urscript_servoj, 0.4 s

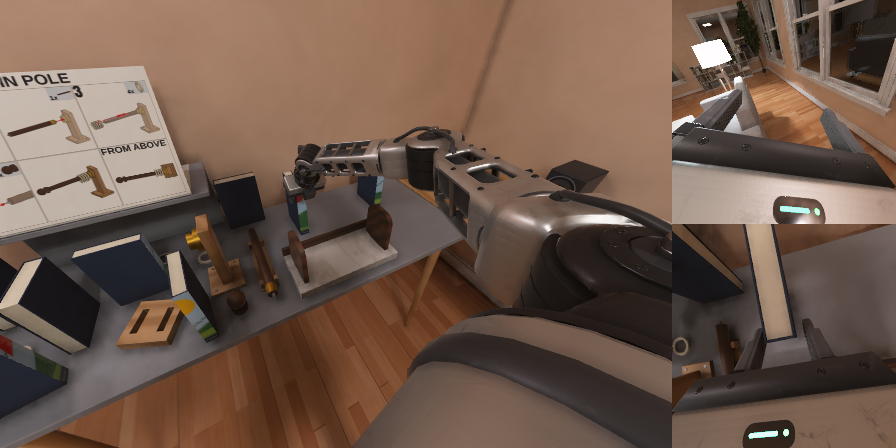R joints 81 44 -98 60 -111 46 41, 660 -379 935, 54 -12 -83, -22 -98 0, 51. L joints 12 5 91 140 35 -71 125, 175 623 1143, 55 83 -7, 74 -52 -43, 110. Torso joints 474. Base. Head -40 40. Camera 105 -55 1356, 58 -50 -64, -65 -76 0
servoj([1.4097, 0.7593, -1.7138, 1.0423, -1.9322, 0.8037, 0.7100]) # right
rq_move(138) # right
servoj([0.2037, 0.0897, 1.5883, 2.4457, 0.6041, -1.2439, 2.1887]) # left
rq_move(0) # left
set_torso([0.474])
set_base([0.000, 0.000, 0.0000])
set_head([-0.7054, 0.7001])

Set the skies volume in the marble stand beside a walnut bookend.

servoj([1.3747, 0.7128, -1.7011, 0.9452, -1.9014, 0.7626, 0.6587]) # right
set_base([0.000, 0.000, -0.0002])
